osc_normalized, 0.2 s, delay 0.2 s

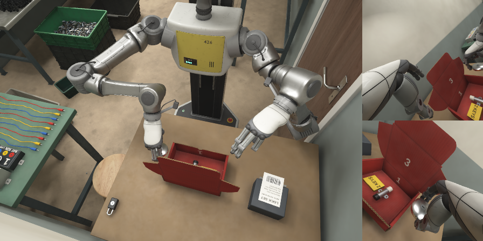R 588 -50 979, 0 0 -100, 98 20 0, 57, tips 13 19 134, 25 95 138, 7 90 136, -11 47 60. L 589 261 1171, 33 -21 -92, -78 48 -39, 85, tips 10 0 134, 25 -102 135, 7 -102 136, -11 -43 71. Base. Camera 925 203 1808, -49 -21 -84, -28 96 -7

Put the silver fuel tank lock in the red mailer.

[0.041, 0.189, -0.026, -0.005, 0.000, -0.102, 0.19, 0.000, 0.000, 0.006, 0.000, 0.000, 0.000, 0.000, 0.000, 0.000, 0.000, 0.000, 0.000, -0.003, 0.003, 0.001, 0.000, 0.000, 0.000, -0.65, 0.000, 0.000, 0.000, 0.000, 0.000, 0.000, 0.000, 0.000, 0.000, 0.000, 0.000, 0.000, 0.000, 0.000, 0.000]
